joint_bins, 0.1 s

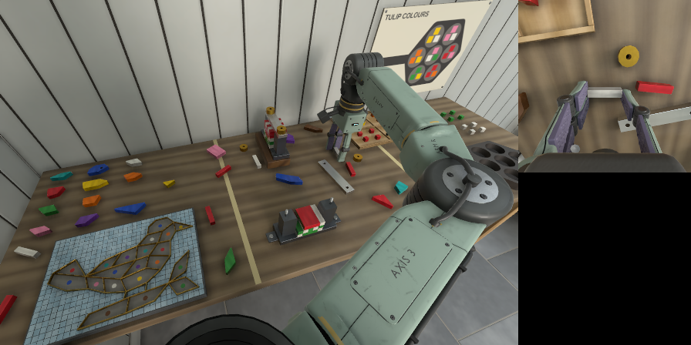R joints 76 98 -87 67 -83 96 -90, 696 -422 21, 0 0 -100, -99 13 0, 49. Torso joints 614. Base. Camera 233 -24 486, 67 -21 -71, -30 -95 0

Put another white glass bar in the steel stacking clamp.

128 130 129 127 129 130 128 92 128 128 128 128
